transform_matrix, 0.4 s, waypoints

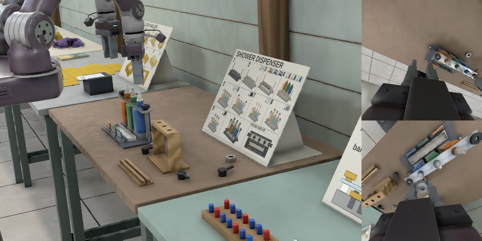R 417 30 206, 0 0 -100, 41 91 0, 30. L 404 294 253, 1 0 -100, 31 -95 0, 28. Base. Camera -170 -1814 615, 35 89 -28, 92 -38 -7
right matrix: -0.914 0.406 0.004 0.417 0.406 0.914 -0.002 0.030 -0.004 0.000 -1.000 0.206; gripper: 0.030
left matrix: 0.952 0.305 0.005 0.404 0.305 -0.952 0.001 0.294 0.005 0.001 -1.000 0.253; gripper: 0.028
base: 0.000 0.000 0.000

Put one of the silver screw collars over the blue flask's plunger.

right matrix: -0.990 -0.139 0.000 0.417 -0.139 0.990 0.006 0.033 -0.001 0.006 -1.000 0.196; gripper: 0.000
left matrix: 0.952 0.305 0.005 0.404 0.305 -0.952 0.001 0.293 0.005 0.001 -1.000 0.253
